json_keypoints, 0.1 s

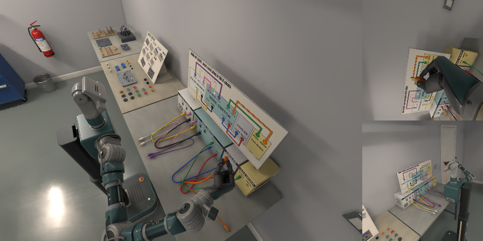R 444 -508 1400, 60 75 29, 79 -48 -39, 4, tips 16 33 125, 16 57 126, 7 46 61, -10 44 55, -22 42 50. Base. Camera 158 -684 1979, 31 57 -76, 88 -48 1
{"arm": {"points": [372.2, -597.8, 1365.4, 434.8, -502.5, 1404.6, 453.4, -513.8, 1395.3], "thumb": [15.6, 32.8, 124.8], "index": [15.7, 57.4, 125.8], "middle": [6.6, 45.8, 61.3], "ring": [-10.0, 43.6, 54.6], "little": [-22.2, 42.3, 49.9]}, "base": [0.0, 0.0, 0.000]}

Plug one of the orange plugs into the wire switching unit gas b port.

{"arm": {"points": [372.5, -596.6, 1366.5, 436.5, -502.2, 1404.9, 452.2, -511.7, 1397.0], "thumb": [19.1, 53.9, 117.5], "index": [20.0, 36.5, 116.8], "middle": [6.5, 45.2, 62.8], "ring": [-10.0, 43.7, 55.7], "little": [-22.2, 42.3, 51.0]}, "base": [0.1, 0.0, 0.000]}
